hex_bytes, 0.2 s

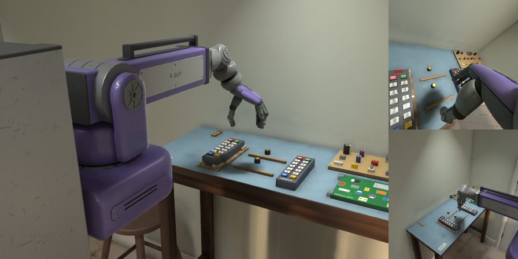R 151 408 1186, -9 100 -1, 99 9 11, 68, tips 15 6 122, 21 89 122, 4 89 123, -13 89 119, -28 90 104. Base. Camera 559, -1 34 94, 100 3 0

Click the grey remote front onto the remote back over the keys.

done
